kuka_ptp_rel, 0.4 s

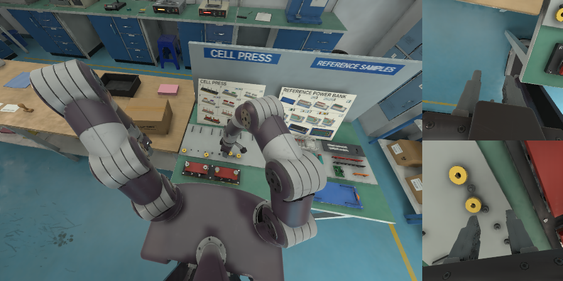R joints -27 33 37 89 1 21 -45, 397 -16 893, -1 1 -100, -94 34 1, 40. L joints 43 20 16 125 0 19 -44, 281 393 992, 0 0 -100, -3 -100 0, 35. Torso joints 777. Base. Camera 10 13 1639, 52 9 -85, 16 -99 0

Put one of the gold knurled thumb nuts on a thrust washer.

R: PTP_REL {A1 4.06, A2 4.23, A3 -0.32, A4 -3.85, A5 -0.89, A6 -0.19, A7 -27.70}
L: PTP_REL {A1 0.13, A2 -0.03, A3 0.02, A4 0.04, A5 0.10, A6 -0.04, A7 -0.22}
